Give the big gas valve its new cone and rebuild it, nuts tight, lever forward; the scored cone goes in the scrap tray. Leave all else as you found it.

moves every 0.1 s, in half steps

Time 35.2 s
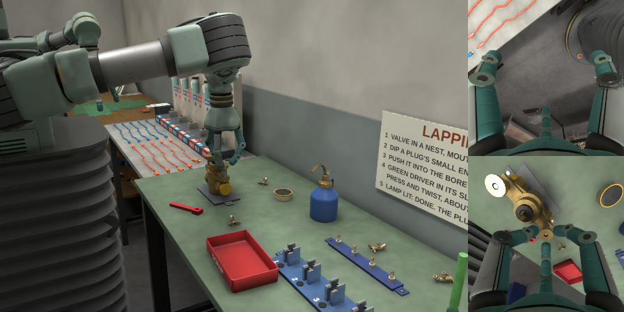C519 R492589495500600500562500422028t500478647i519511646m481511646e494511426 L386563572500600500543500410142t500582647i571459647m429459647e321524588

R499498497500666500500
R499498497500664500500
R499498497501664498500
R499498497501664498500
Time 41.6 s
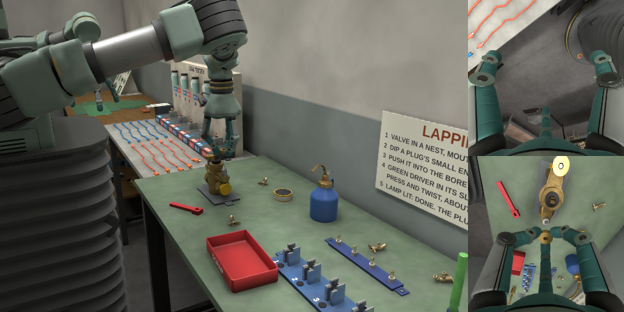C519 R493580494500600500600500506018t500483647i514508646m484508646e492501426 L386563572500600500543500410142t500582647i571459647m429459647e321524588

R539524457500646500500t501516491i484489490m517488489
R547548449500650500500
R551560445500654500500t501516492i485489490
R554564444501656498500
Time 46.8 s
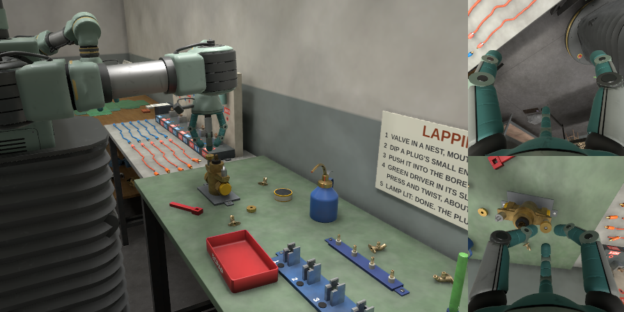C519 R481583516500600500489500599032t500476647i521512646m479512646e489524446 L386563571500600500543500410142t500582647i571459647m429459647e321524588

R499516497i499500500
R499530497500504500500
R499538497500506500500
R499538497
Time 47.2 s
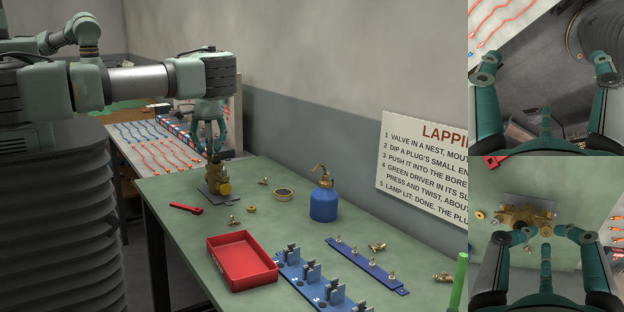C519 R481588516500600500492500600031t500477647i520512646m480512646e489526446 L386563571500600500543500410142t500582647i571459647m429459647e321524588

R499534497500506500500
hold
R499510497
hold
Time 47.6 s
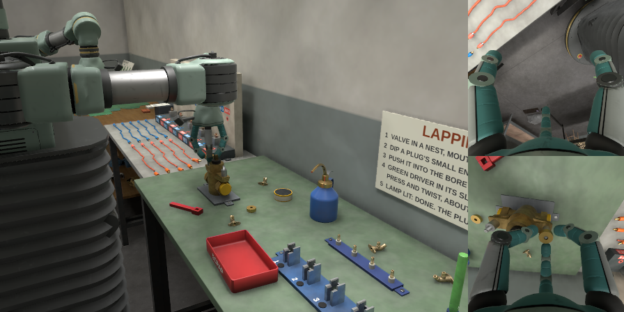C519 R481592516500600499494501600030t500477647i520512646m480512646e489529446 L386563571500600500543500410142t500582647i571459647m429459647e321524588

hold
hold
Rt500505500i497498500m503498500
R499498497502494501500i496498500m504498500
R499498497502478501500t500505500m504498500
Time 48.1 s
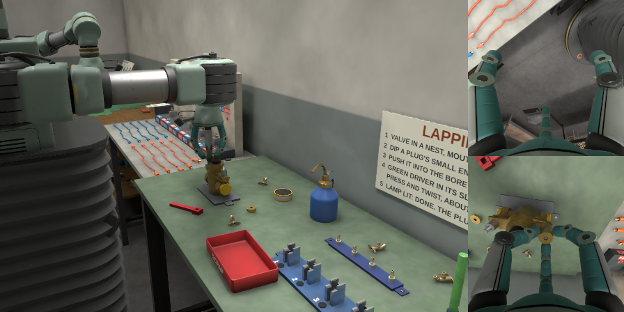C519 R481592516500600500493500600024t500481647i517510646m482510646e489530446 L386563571500600500543500410142t500582647i571459647m429459647e321524588

R499498497500456500500t500505500i496498500m504498500
R499496497500416500500t500501499i496498500m504498500
R499496497500380500500t500502499i500499500m501500500
R501496498500352500500t500507497i494496496m508496496
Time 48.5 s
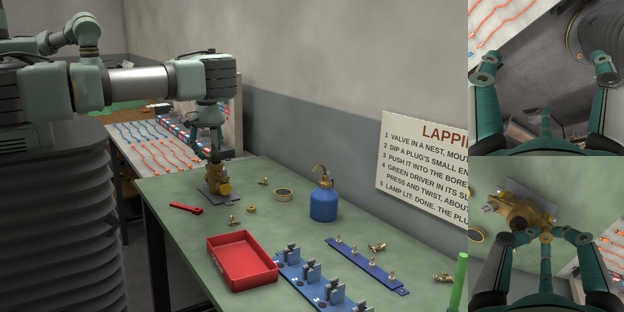C519 R481592516500600500450500587021t500482647i516510647m484509647e489527446 L386563571500600500543500410142t500582647i571459647m429459647e321524588

R499498497500340500500t500513494i487491492m515492491
R499496497500336500500t500516492i482489489m519489488
R499496497500334500500m518490489
R499496497500334500500
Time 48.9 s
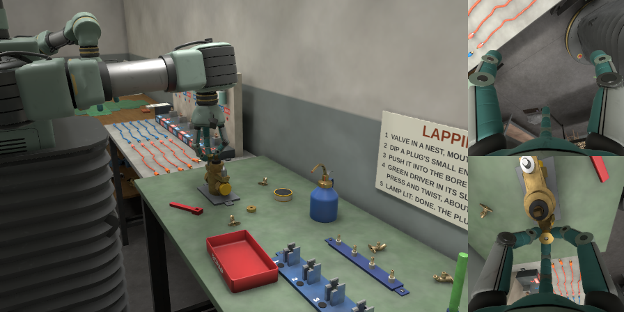C519 R481592516500600500402500517018t500484646i515509646m485509646e489523447 L386563572500600500543500410142t500582647i571459647m429459647e321524588

R499496497500334500500
R499496497500334500500
R499496497500334500500
R499496497500334500500
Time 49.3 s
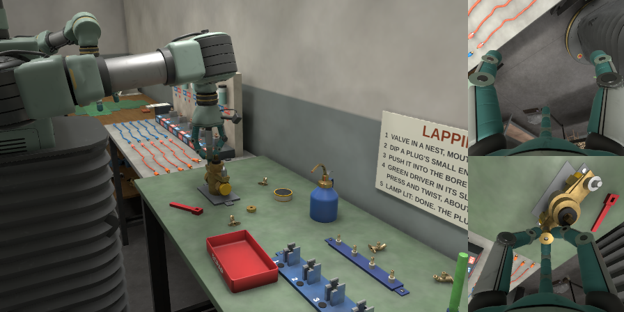C519 R481592516500600500424500435018t500484646i515509646m485508646e488518447 L386563572500600500543500410142t500582647i571459647m429459647e321524588

R499494497500334500500
R499496497500334500500
R499496497500334500500
R500496496500334500500
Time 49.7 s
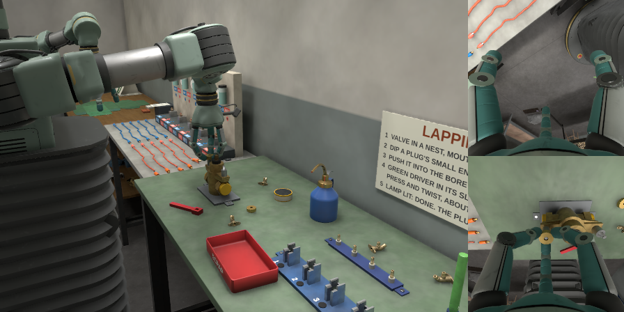C519 R481592516500600500503500400018t500484646i514509646m485508646e488515448 L386563572500600500543500410142t500582647i571459647m429459647e321524588

R500494496500334500500
R500496496500334500500
R499494497500332500500
R500496496500332500500
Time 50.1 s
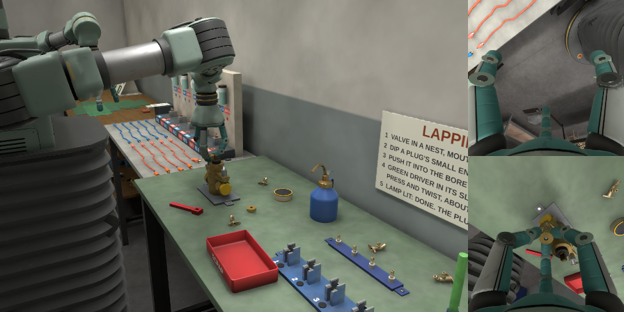C519 R481592516500600500579500439018t500484646i514509646m485508646e487512449 L386563572500600500543500410142t500582647i571459647m429459647e321524588

R499496497500334500500
R500496496500334500500t500515493i484488490
R499494497500334500500
R499494497500334500500
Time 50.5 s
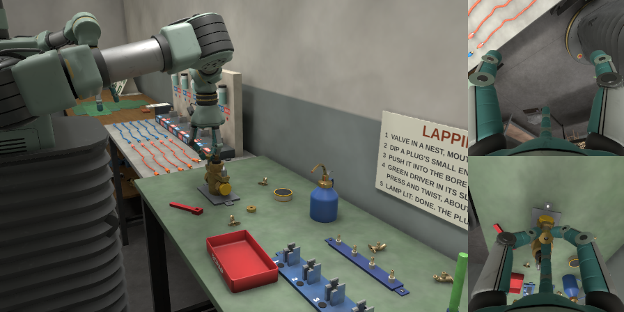C519 R481592516500600500597500523018t500484646i515508646m485509646e486510449 L386563571500600500543500410142t500582647i571459647m429459647e321524588

R499496497500342500500
R499496497500382500500
R499496497500430500500
hold
